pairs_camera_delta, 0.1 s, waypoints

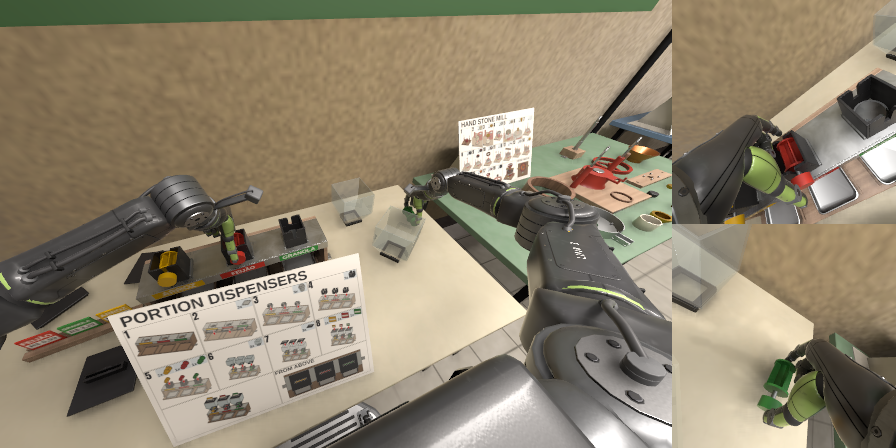R 286 -39 847, 2 77 64, -20 -63 75, 54, tips 15 0 124, 15 93 125, 6 44 66, -10 40 59, -21 41 53. L -254 43 553, 2 75 67, 37 61 -70, 65, tips 15 8 124, 15 -101 125, 6 -44 74, -10 -40 66, -21 -39 60. Base. Head -21 45. Camera 615, 0 -71 -71

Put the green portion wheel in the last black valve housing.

R: position x=-4 y=-61 z=-65 rotation rx=+0.1 ry=-0.4 rz=+0.4 grip=-15 thumb thumb_x=+0 thumb_y=+13 thumb_z=+1 index index_x=+0 index_y=-13 index_z=+1 middle middle_x=+0 middle_y=+0 middle_z=-3 ring ring_x=+0 ring_y=+2 ring_z=-3 little little_x=+0 little_y=+1 little_z=-2 | L: position x=-32 y=-24 z=-51 rotation rx=-0.4 ry=+0.1 rz=-0.1 grip=+1 thumb thumb_x=+0 thumb_y=+0 thumb_z=+0 index index_x=+0 index_y=+0 index_z=+0 middle middle_x=+0 middle_y=+0 middle_z=+0 ring ring_x=+0 ring_y=+0 ring_z=+0 little little_x=+0 little_y=+0 little_z=+0 | base forward=+0 left=-1 turn_left=+0.0
